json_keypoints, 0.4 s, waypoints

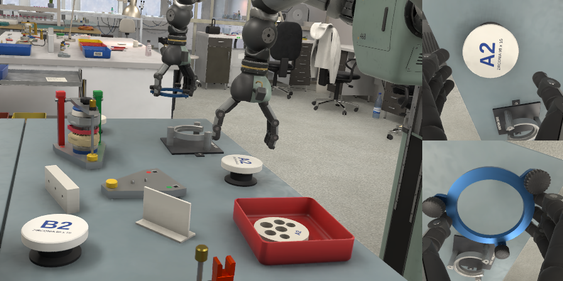R 643 -276 975, 1 0 -100, -86 -50 0, 102, tips 0 -63 145, 23 54 146, 0 57 147, -23 50 147. L 507 198 961, 5 1 -100, 100 -6 5, 108, tips 0 64 145, 23 -62 147, 0 -62 147, -23 -61 147. Base. Camera 737 1217 1241, -15 -95 -27, -99 13 8
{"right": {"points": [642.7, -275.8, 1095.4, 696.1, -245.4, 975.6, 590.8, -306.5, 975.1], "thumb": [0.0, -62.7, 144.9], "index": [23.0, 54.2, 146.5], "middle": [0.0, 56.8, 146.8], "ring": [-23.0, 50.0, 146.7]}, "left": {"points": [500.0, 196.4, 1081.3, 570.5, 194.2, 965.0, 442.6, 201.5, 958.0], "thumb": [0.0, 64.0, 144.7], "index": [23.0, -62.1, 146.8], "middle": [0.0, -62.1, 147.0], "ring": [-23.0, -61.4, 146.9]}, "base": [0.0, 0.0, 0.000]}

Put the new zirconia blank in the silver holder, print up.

{"right": {"points": [642.8, -273.8, 1096.1, 689.7, -247.4, 976.4, 597.4, -301.1, 975.9], "thumb": [0.0, -29.2, 144.8], "index": [23.0, 34.8, 146.5], "middle": [0.0, 38.3, 147.7], "ring": [-23.0, 32.0, 145.7]}, "left": {"points": [499.9, 195.1, 1072.5, 570.6, 193.8, 956.2, 442.6, 198.5, 949.1], "thumb": [0.0, 63.9, 144.8], "index": [23.0, -62.8, 146.7], "middle": [0.0, -62.2, 147.0], "ring": [-23.0, -61.8, 146.8]}, "base": [0.2, -0.1, 0.000]}
